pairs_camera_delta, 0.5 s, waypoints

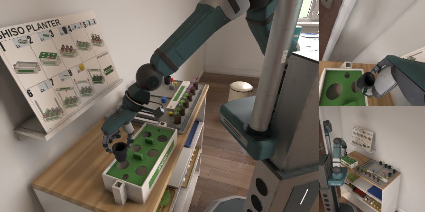R -123 126 646, 1 83 56, -92 23 -32, 26, tips 15 18 124, 15 74 125, 6 45 62. Base. Camera 1438, -4 -86 -51

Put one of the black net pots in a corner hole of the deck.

position x=+2 y=+17 z=+7 rotation rx=-0.1 ry=-0.1 rz=+0.0 grip=-16 thumb thumb_x=+1 thumb_y=+10 thumb_z=-2 index index_x=+1 index_y=-11 index_z=-2 middle middle_x=+0 middle_y=+0 middle_z=+0 | base forward=+0 left=+0 turn_left=+0.0
